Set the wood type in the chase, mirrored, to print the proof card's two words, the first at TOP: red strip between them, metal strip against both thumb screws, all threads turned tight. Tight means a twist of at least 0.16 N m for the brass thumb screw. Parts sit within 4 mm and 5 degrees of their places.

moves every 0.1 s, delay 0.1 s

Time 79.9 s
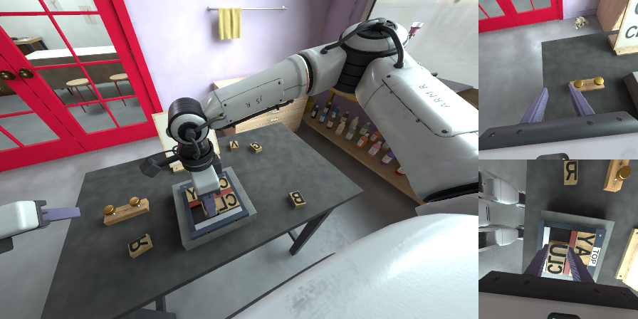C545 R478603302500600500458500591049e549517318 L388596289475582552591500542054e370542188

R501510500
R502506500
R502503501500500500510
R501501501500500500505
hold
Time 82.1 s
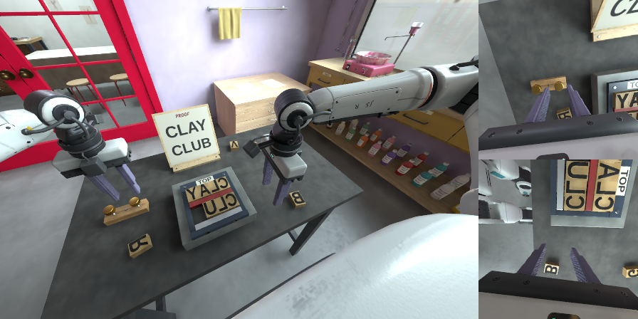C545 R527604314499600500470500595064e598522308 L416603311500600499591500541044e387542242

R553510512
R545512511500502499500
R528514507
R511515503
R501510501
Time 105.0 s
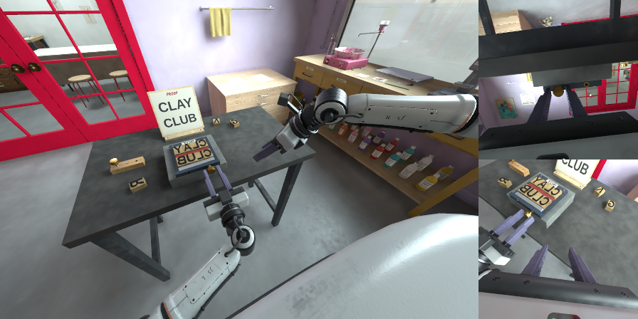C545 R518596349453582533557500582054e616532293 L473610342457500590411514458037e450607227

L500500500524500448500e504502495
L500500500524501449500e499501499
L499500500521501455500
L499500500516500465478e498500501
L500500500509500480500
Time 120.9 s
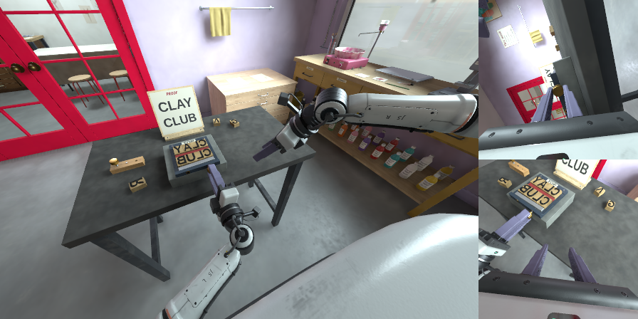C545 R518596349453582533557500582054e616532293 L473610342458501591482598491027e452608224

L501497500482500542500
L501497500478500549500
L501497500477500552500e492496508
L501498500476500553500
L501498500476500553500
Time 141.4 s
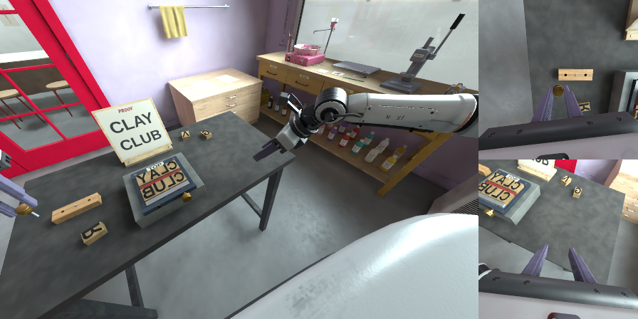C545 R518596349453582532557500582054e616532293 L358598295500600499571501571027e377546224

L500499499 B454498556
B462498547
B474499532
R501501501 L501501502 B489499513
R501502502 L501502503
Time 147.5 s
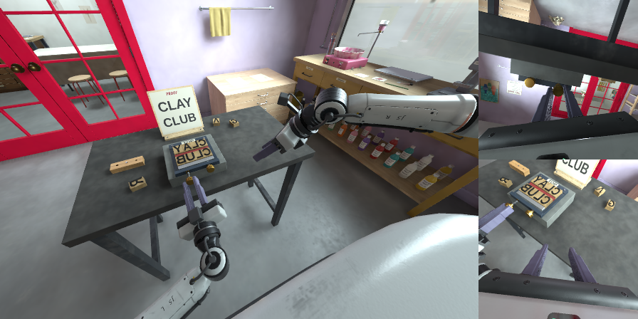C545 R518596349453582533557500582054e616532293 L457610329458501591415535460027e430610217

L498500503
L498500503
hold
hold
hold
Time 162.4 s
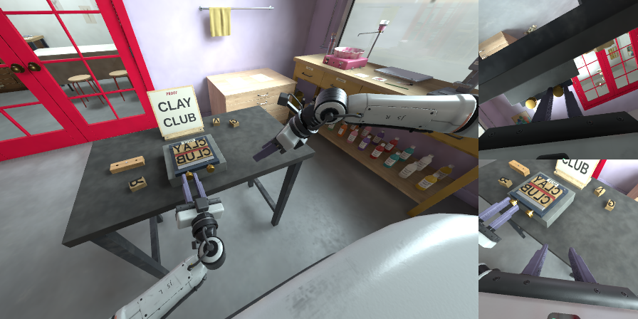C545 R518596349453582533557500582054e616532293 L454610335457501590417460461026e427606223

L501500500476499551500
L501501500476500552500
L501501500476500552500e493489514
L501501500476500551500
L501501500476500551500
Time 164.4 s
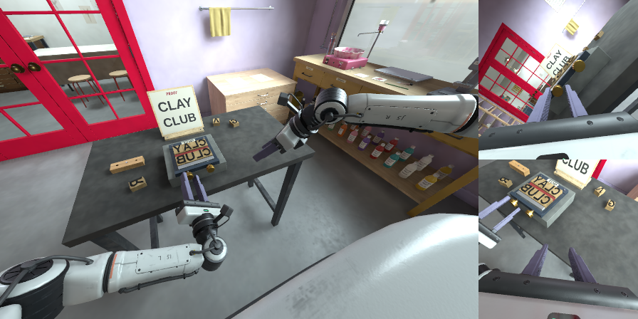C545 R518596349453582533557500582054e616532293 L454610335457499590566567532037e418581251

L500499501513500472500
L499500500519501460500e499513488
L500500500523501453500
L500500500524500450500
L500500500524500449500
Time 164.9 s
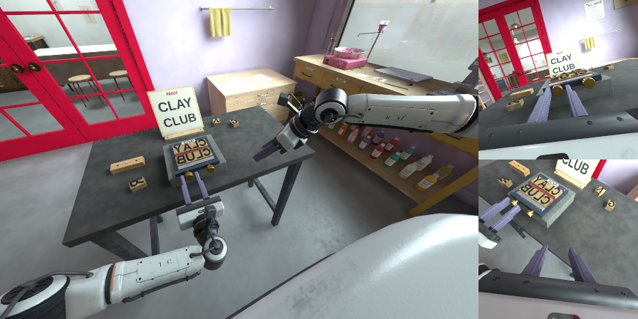C545 R518596349453582533557500582054e616532293 L455610335457499590590500543037e418587245

L500500500524500449500e502516485
L500500500525501449500
L500499500525500449500
L500500499524500449500e505513485
L500500499524501449500
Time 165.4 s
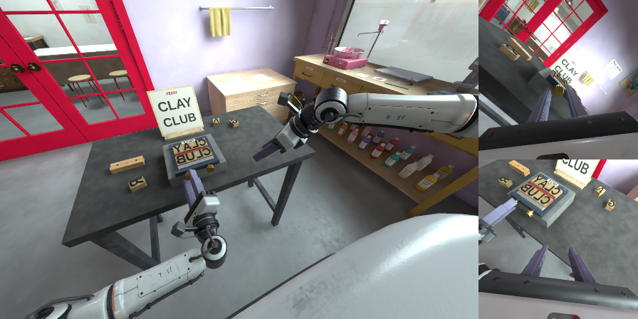C545 R518596349453582533557500582054e616532293 L454610335456500590543412521037e421596236

L500500500525501449500
L500500500525500449500e508511487
L500500500524500449500
L500500500524501449500
L501500500524501449500e508509487
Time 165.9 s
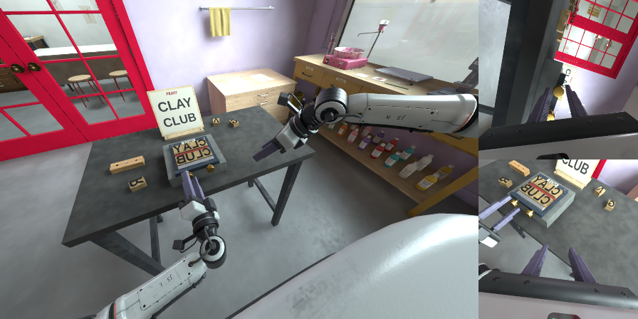C545 R518596349453582533557500582054e616532293 L454610335456501590451416477037e424603228

L501500500524500449500
L501500500525500449500e508507489
L500500500525501449500
L499500500524501449500
L500500500524501448500e509506489
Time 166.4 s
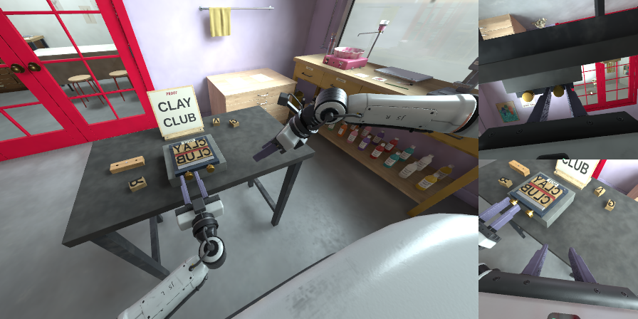C545 R518596349453582533557500582054e616532293 L454610335457500590410507457037e429607222

L501499500524500448500
L500500500524500449500e509505492
L500500500524500451500
L500500500521501457500
L500500500517501465478
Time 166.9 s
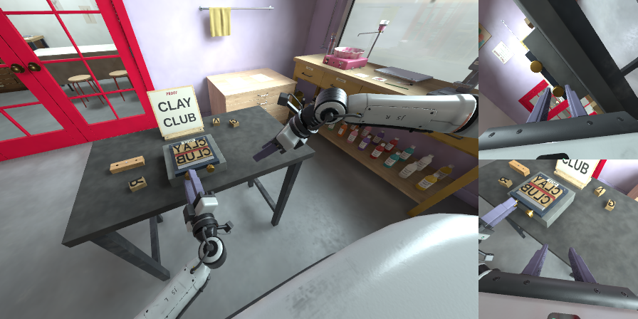C545 R518596349453582533557500582054e616532293 L455610335457500590460590482037e435611217

L500500499510500480500
L500500500
hold
hold
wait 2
L500500500493500514500e494498504
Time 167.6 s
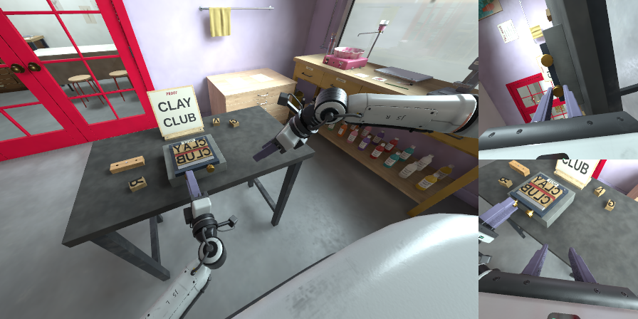C545 R518596349453582533557500582054e616532293 L455610335457499591484598493026e437611215

L500500500486500529500
L500500500481500540500
L500500500478499547500e491495509
L500500500476499551500
L500500500475499552500
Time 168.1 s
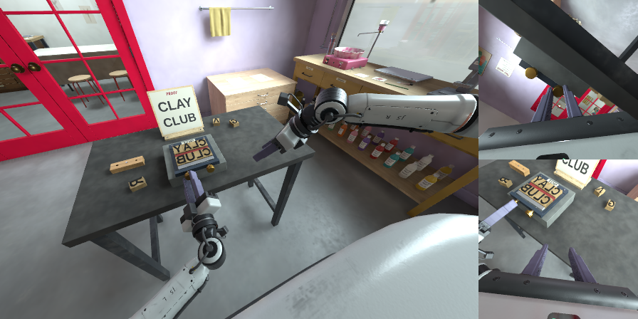C545 R518596349453582533557500582054e616532293 L455610335458499591428561467026e433610217

L500500500475499551500e491494511
L500500500476499551500
L500500500476499551500e491492513
L500500500476499552500
L501500501476499552500
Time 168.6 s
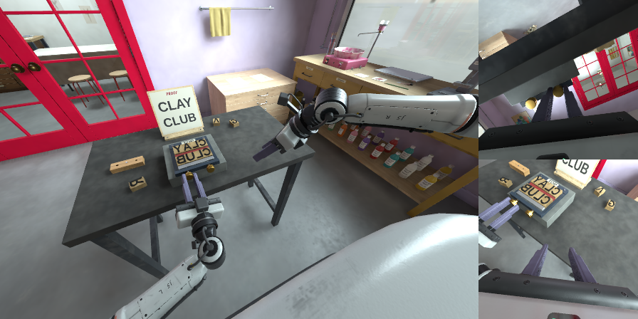C545 R518596349453582533557500582054e616532293 L454610335457501590417460461026e427606223

L501500501476499551500e493491514
L501500501476499551500
L501500501476500552500
L501500501476500552500e493488515
L501501501476500551500
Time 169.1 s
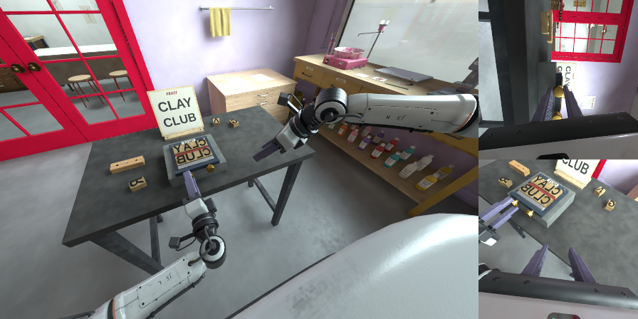C545 R518596349453582533557500582054e616532293 L454610335456500590493400496026e423602230

L501501501475500551500
L501501501475500551500e494486517
L501501501475499551500
L501501501475499551500
L501502501475500551500e497483517
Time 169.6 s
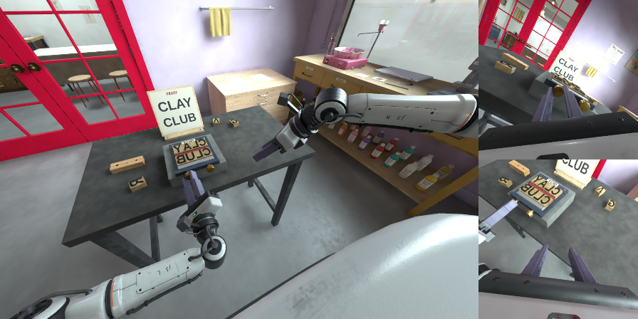C545 R518596349453582533557500582054e616532293 L454610335456499590575445536026e420594238

L501502501475500551500
L501502501475499551500
L501502500476499550500
L501502500479499544500e501483516
L501502500483499535511
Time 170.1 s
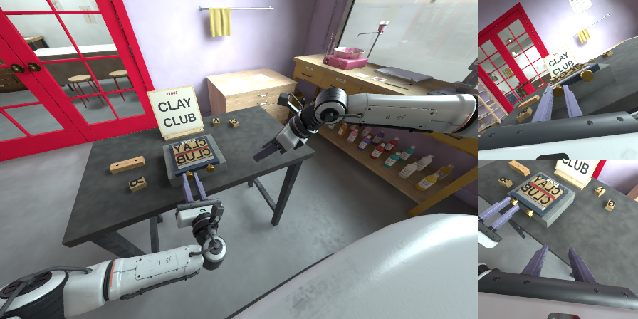C545 R518596349453582533557500582054e616532293 L454610335457498590580545539026e418585247

L501502500490499520500
hold
hold
L500500500501500497500
L500499500507500485500
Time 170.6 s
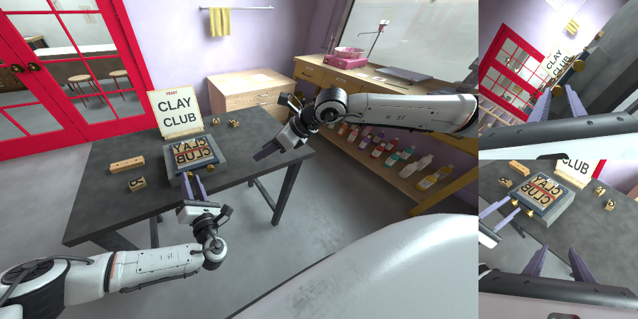C545 R518596349453582533557500582054e616532293 L454610335457499590566568533037e418581250

L500500500513500472500
L500500500519500460500
L500500500523500452500e501516485
L499500500524500450500
L499500500524500449500
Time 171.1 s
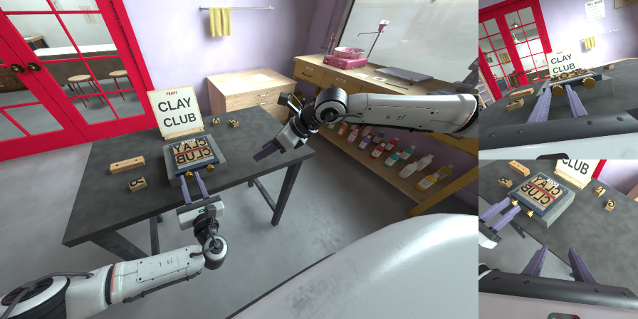C545 R518596349453582533557500582054e616532293 L454610335456499590590500544037e419588245

L500500500524501449500
L500499500525501449500e504515485
L500500500525500449500
L500500500525500449500
L500500500524500449500e506512486
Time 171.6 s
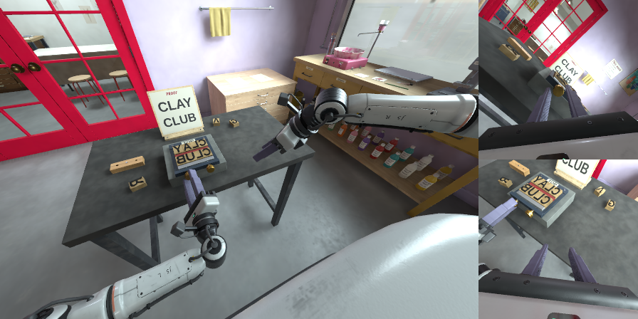C545 R518596349453582533557500582054e616532293 L454610335456500590543412521037e421597236

L500500500524501449500
L501500500525501449500e506510487
L501500499525500449500
L500500500524500449500
L500500500524501448500e507509488
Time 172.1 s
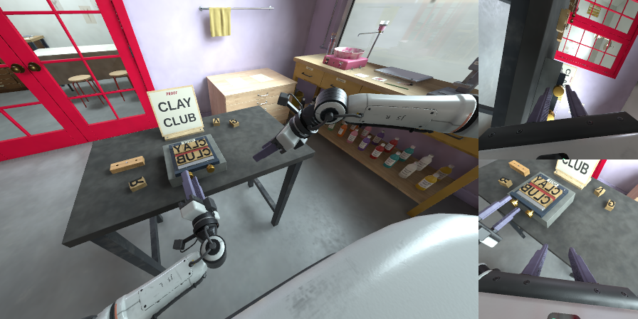C545 R518596349453582533557500582054e616532293 L454610335456500590451416477037e425603228

L500500500525501448500
L500500500525500449500
L501500500524501449500e509507489
L500500500524501449500
L499500500524500449500e508505491
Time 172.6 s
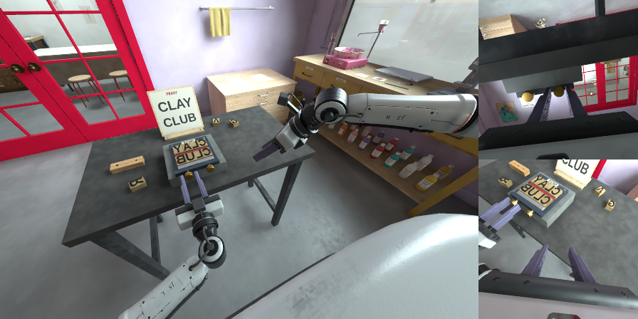C545 R518596349453582533557500582054e616532293 L454610335457500590410508458037e430608221

L500500500524500449500
L501500500525501449500
L500500500524501450500e508504491
L500500500521501456500
L500499500517500465478
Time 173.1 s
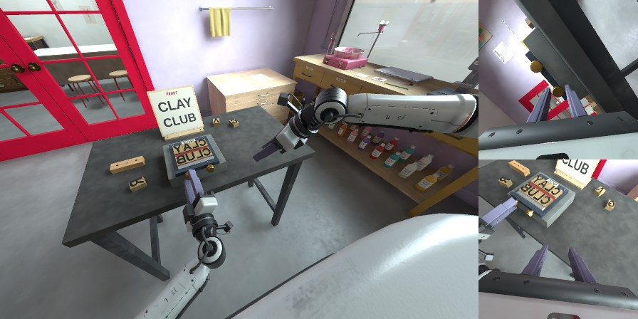C545 R518596349453582533557500582054e616532293 L454610335458500591461590482037e435611216

L500500499509500480500
hold
hold
hold
hold
L500500500494500514500
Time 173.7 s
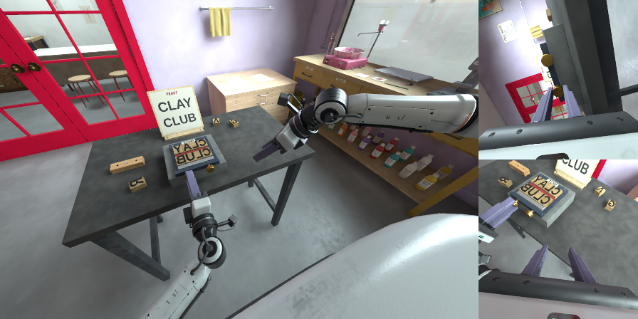C545 R518596349453582533557500582054e616532293 L454610335458500591484599493026e437612214

L500500500487500528500e492497506
L500500500482499539500
L500500500479499546500
L500500500477500549500e490495509
L500500500476499550500
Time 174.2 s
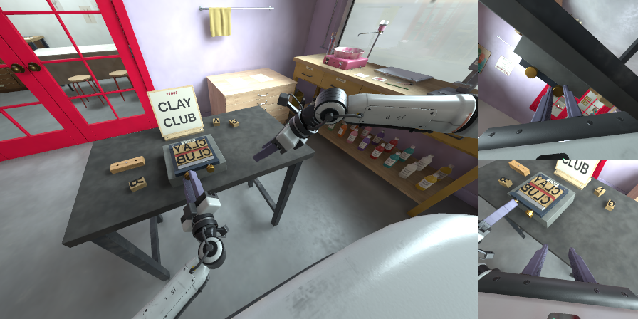C545 R518596349453582533557500582054e616532293 L454610335458499591430564468026e434610217

L500500500476499550500e491494511
L500500500476499549500
L500500500477499549500
L500500500477499549500e491493513
L500500500477499550500
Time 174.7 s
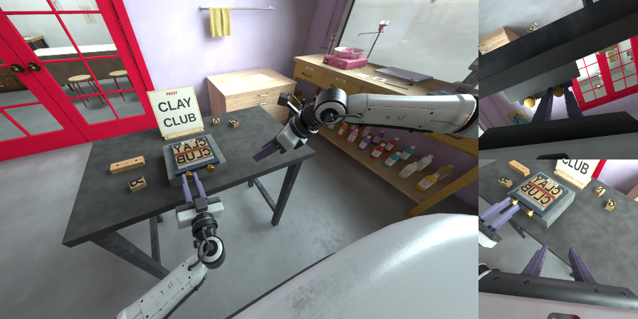C545 R518596349453582533557500582054e616532293 L454610335457500591415466460026e429607222

L501500500477499550500
L501500500477499550500e494490514
L501500500477499550500
L501500500477499550500
L501501500477499549500e494489515
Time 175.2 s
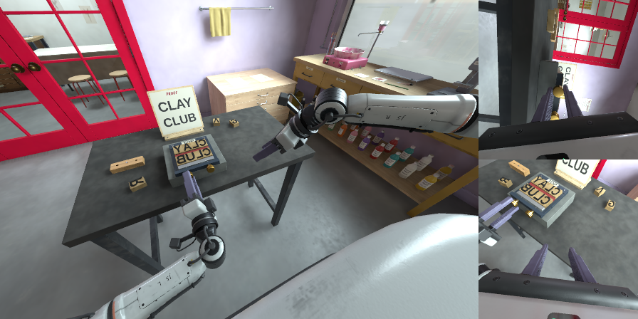C545 R518596349453582533557500582054e616532293 L454610335457500590483402492026e424602229

L501501500476499549500
L501501501476500550500
L501501501476500550500
L501501500476500549500e495485516
L501501500476499549500
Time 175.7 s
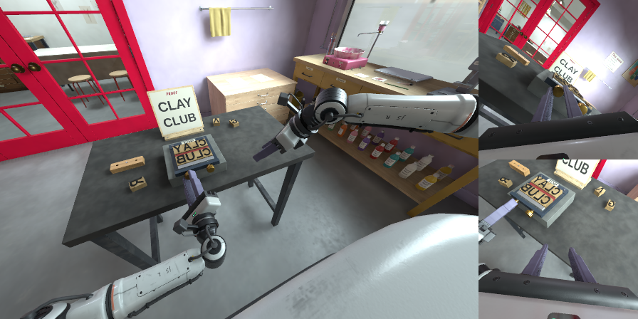C545 R518596349453582533557500582054e616532293 L454610335456499590568434532026e420596237

L501502500476499549500
L501502500476499549500e498484516
L501502500476499548500
L501502500479499542500
L501502500483499533500
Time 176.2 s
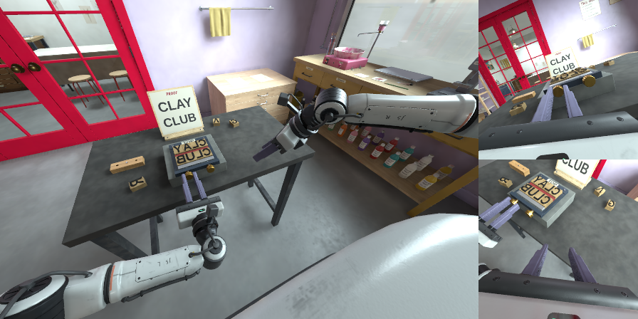C545 R518596349453582533557500582054e616532293 L454610335457498590586528542026e418587245

L501502500490499519500
L501501500496500507500
hold
hold
L501501500499500500518
hold
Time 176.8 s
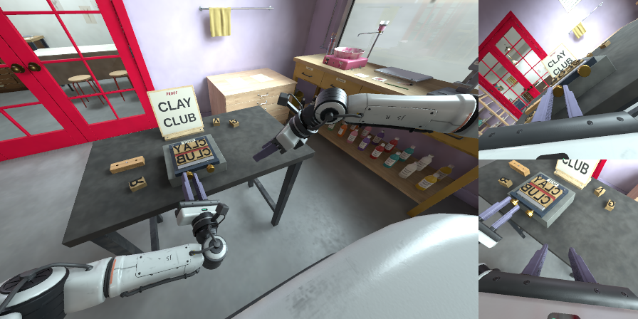C545 R518596349453582533557500582054e616532293 L454610335457499590576552538026e418584248

hold
hold
L501500498
L502500494
L506499488500500500535
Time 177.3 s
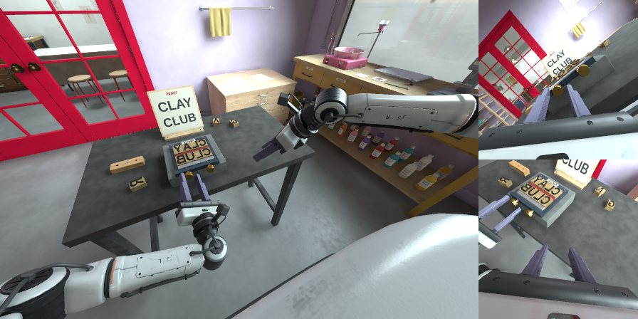C545 R518596349453582533557500582054e616532293 L455610335457499590576553537044e418584248

L510498480
L511493477
L509484480e499504496
L506482486e498506494
L503486491e499506494
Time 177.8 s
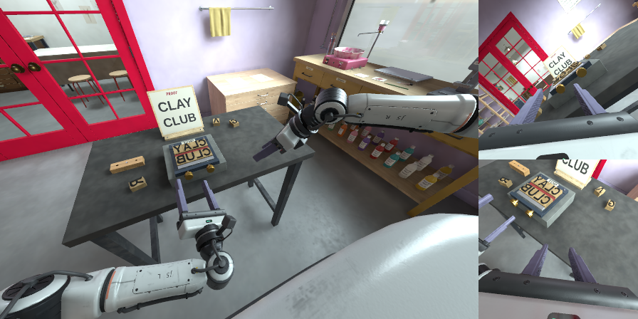C545 R518596349453582533557500582054e616532293 L460605325457500590577553537079e418586246

L501492496e499504496
L500496499
hold
hold
hold
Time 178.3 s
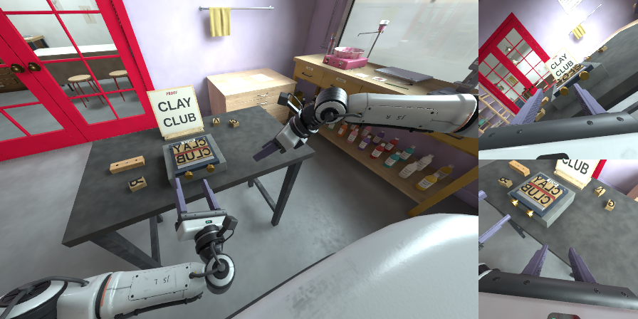C545 R518596349453582533557500582054e616532293 L460602323457499590576553537079e418588244

hold
hold
hold
hold
hold
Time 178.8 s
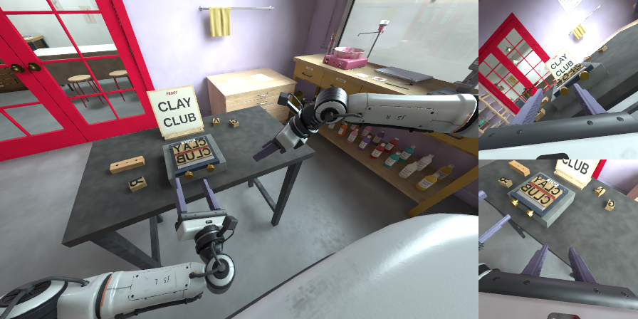C545 R518596349453582533557500582054e616532293 L460602323457499590576553537079e418588244

done
